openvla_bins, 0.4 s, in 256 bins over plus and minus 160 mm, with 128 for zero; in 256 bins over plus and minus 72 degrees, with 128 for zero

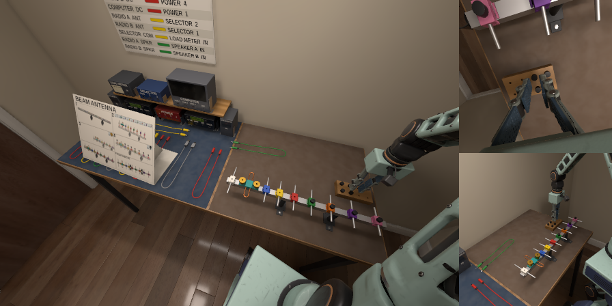R 492 129 651, 0 62 78, -95 -25 19, 20. Head 33 52. Camera 674, 0 -62 -78

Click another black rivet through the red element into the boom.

130 129 129 128 128 128 36 128 128
